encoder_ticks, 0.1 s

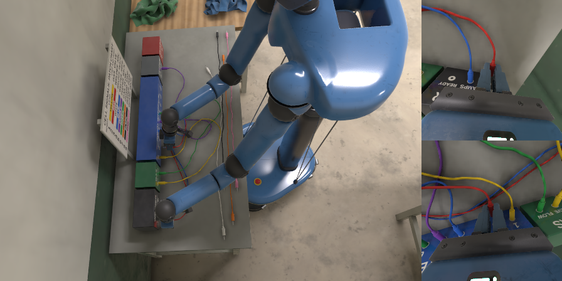R joints -35 26 70 3 -82 37, 534 121 903, 17 18 -97, 1 98 19, 12. L joints 30 23 76 4 -93 -29, 535 462 905, 12 -1 -99, -1 100 -1, 12. Torso joints 771. Base. Camera 276 700 2343, 4 -38 -92, -100 4 -6
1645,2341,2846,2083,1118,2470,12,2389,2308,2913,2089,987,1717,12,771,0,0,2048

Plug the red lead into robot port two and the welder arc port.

1645,2342,2841,2082,1127,2469,0,2388,2309,2908,2090,997,1713,0,771,0,0,2048
